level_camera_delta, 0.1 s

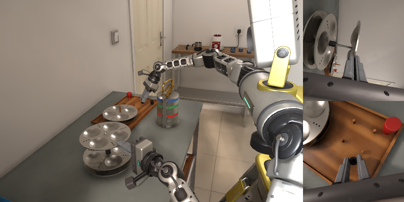R -62 550 1188, -48 87 -15, -29 0 96, 18. L -109 445 609, -73 0 68, 0 -100 0, 2. Base. Camera 581, -1 43 90, 100 2 0

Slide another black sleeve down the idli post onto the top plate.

R500490500500500500482 L500510500500500500498 B500500500
